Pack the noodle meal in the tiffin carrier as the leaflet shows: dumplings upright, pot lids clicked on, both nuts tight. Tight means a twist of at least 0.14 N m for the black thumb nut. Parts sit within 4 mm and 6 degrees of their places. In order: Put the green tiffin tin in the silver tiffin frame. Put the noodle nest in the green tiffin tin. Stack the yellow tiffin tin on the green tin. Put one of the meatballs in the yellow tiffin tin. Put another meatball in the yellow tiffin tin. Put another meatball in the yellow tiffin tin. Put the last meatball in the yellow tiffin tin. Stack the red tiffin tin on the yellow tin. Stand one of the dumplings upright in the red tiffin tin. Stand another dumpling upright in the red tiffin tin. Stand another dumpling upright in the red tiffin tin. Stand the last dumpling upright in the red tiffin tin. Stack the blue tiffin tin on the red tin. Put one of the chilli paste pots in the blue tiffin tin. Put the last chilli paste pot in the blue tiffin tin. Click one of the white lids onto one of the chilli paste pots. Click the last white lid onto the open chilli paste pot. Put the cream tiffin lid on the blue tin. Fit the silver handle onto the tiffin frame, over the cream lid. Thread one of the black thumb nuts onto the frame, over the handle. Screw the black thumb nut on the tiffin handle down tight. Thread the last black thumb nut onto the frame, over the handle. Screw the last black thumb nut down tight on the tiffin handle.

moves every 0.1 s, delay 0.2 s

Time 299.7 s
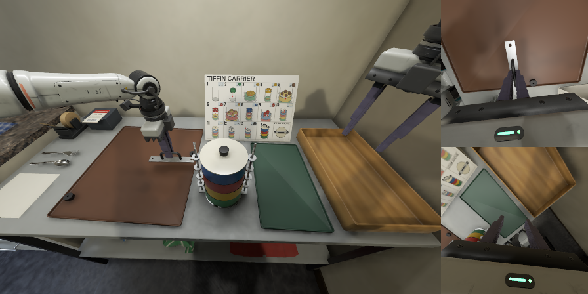C545 R581562317500600500560500420060e623520261 L449606347501600500502500600009e397525293 E500545

L527452494
L527452495500500500500
L527452495
L528453495
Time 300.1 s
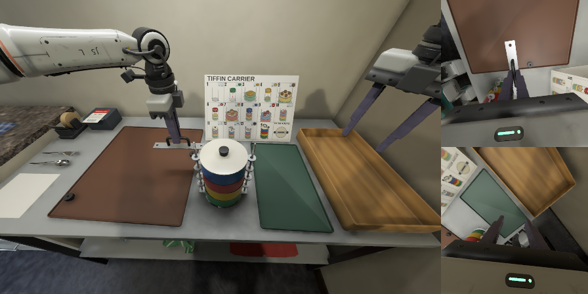C545 R581562317500600500560500420060e623520261 L461584345500600500503500600009e404515294 E500545

L529454493
L530455490
L532461483e525478495
L536470476500501500500
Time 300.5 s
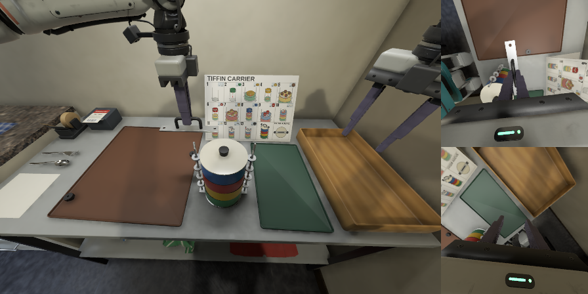C545 R580562317500600500560500420060e623520261 L473563341500600500503500600009e414506294 E500545

L537482468
L536493464
L530501468
L523506476
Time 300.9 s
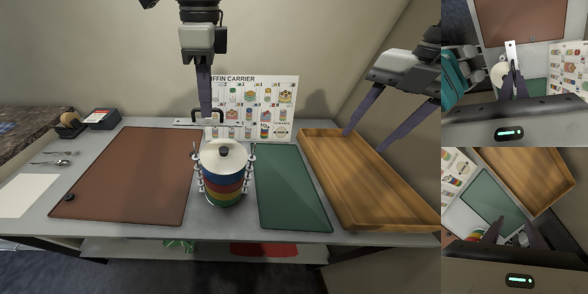C545 R580562317500600500560500420060e623520261 L489552329500600500503500600009e425498292 E500545

L513509486
L505509494
L501506499
hold
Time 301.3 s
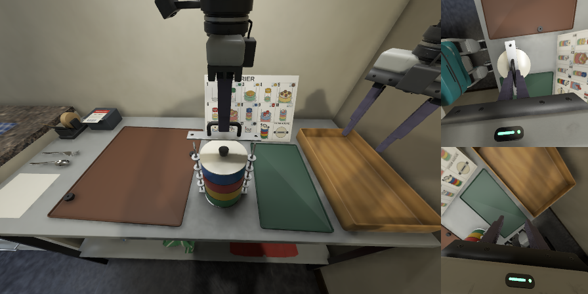C545 R580562317500600500560500420060e623520261 L498555320500600500504500600009e429496292 E500545

L500500500
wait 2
L500502500
L500504500
L499506499501501500500
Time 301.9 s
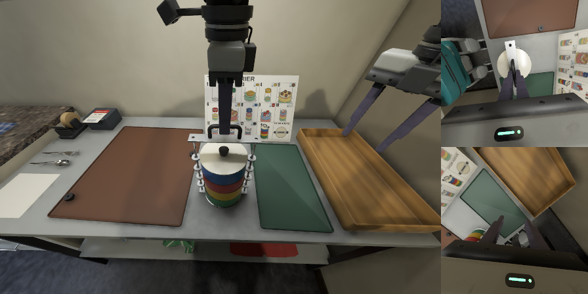C545 R580562317500600500560500420060e623520261 L498556320500600500503500600009e429497292 E500545

L499507499
L500506500500500500500
L500504500
L500502500
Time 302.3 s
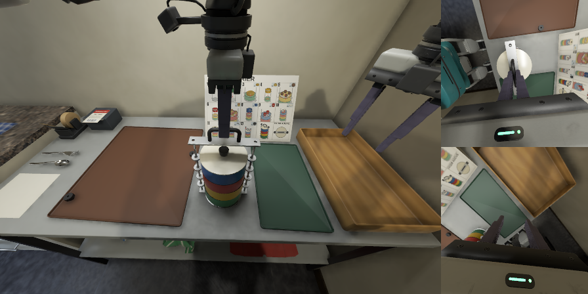C545 R581562317500600500560500420060e623520261 L498559320500600501504499600009e428498292 E500545

hold
hold
L500504500
L501508500
